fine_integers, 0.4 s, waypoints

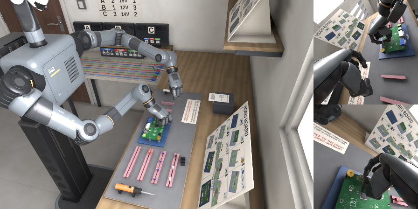R 513 137 850, 2 -1 -100, 96 -28 2, 0, tips 17 37 107, 25 56 109, 6 45 64, -13 42 57. L 537 312 913, 0 0 -100, -55 83 0, 16, tips 17 -23 108, 26 -69 109, 6 -44 75, -13 -40 66. Base. Camera 752 -691 1653, -24 75 -61, 96 26 -6
51317,13733,85016,24954,18698,133,0,1725,3680,10717,2473,5568,10861,560,4504,6355,-1347,4206,5706,53699,31209,91323,9095,-30036,62,1638,1720,-2332,10768,2593,-6857,10938,560,-4384,7484,-1311,-4017,6628,0,0,0

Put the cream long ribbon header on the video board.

51260,13697,84457,24894,18549,220,0,1834,4238,10457,2474,5012,10553,560,4506,6346,-1331,4169,5735,53689,31209,91329,9094,-30038,63,1602,1723,-2398,10720,2634,-6886,10933,560,-4393,7408,-1326,-3994,6618,-2,-2,2
